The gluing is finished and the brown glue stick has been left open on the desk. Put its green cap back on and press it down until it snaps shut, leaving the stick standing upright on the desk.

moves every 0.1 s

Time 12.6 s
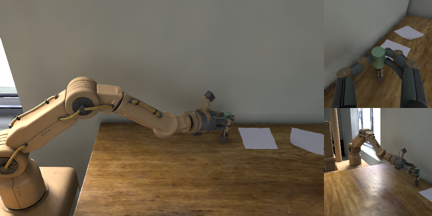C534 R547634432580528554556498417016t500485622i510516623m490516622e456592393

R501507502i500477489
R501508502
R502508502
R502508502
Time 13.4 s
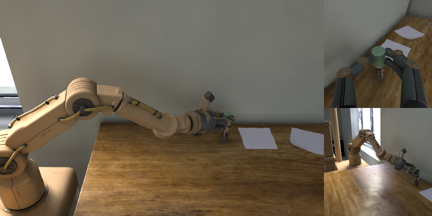C534 R547634432580528554556498418016t500486622i510516623m490516622e457593393

hold
hold
Rt500521490i500482493m500484494
R501504501t500507497i500494498m500494498
Rt500499500i500501500m500501500
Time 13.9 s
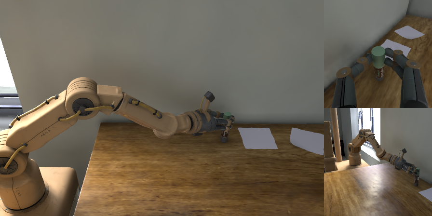C534 R547635432580528554556498418017t500485622i510516623m490516622e457593393

Rt500499500i500501500m500501500
Rt500499500i500501500m500502500
R499499501t500498500i500502500m500502500
R495496498t500494500i500505500m500506500
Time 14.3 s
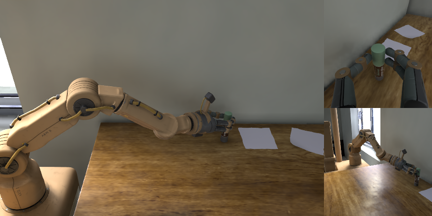C534 R547635432579528554556498417021t500483622i510519623m490518623e456593393

R490494495t500487500i500511500m500511501
R483492489t500484500i500515500m500516501
R477489485t500482500i500517499m500518500
R474487484t500486500i500514500m500514500
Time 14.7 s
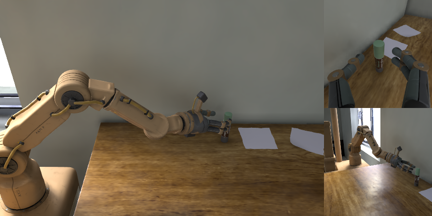C534 R540631427580528554556498417052t500467622i510533623m490533624e451586390

R475487485t500491500
R481489489
R487492493
R493496497
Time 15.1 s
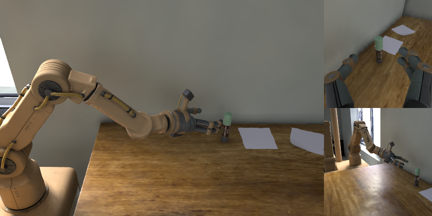C534 R531626421580528554556498417069t500458622i510541624m490541623e444579387

hold
hold
hold
hold
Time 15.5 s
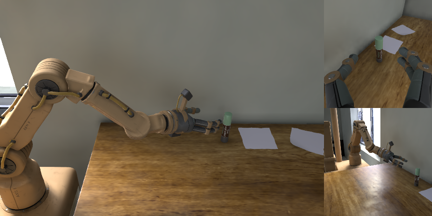C534 R531626421579528554556498417069t500458622i510541624m490541623e443578387

hold
hold
hold
hold
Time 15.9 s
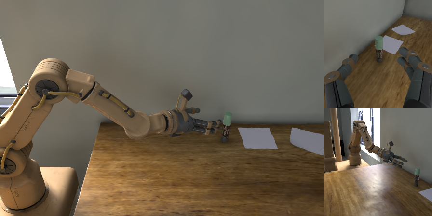C534 R531626421579528554556498417069t500458622i510541624m490541623e443578387

done
